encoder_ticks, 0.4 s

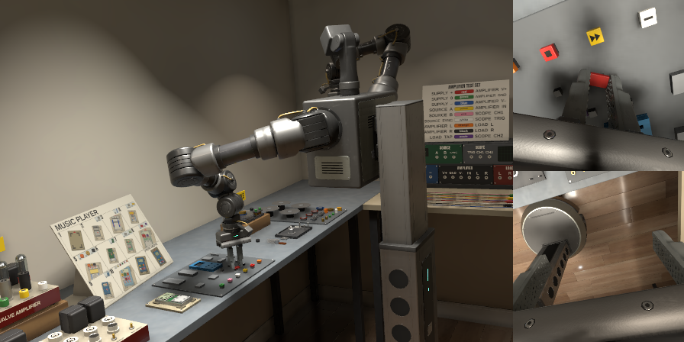R joints 9 135 5 129 -69 43 135, 305 -465 436, 0 0 -100, 0 -100 0, 110. L joints 79 34 -113 115 -67 -20 139, 405 232 21, 0 0 -100, 50 87 0, 19. Torso joints 792. Base. Camera -643 1603 623, 55 -82 -16, -83 -55 -9
2150,3583,2107,3511,1265,2536,3589,110,2952,2431,761,3358,1285,1821,3633,19,792,0,0,2048

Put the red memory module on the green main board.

2150,3583,2108,3512,1266,2537,3591,110,2987,2479,774,3395,1262,1849,3662,16,792,0,0,2048
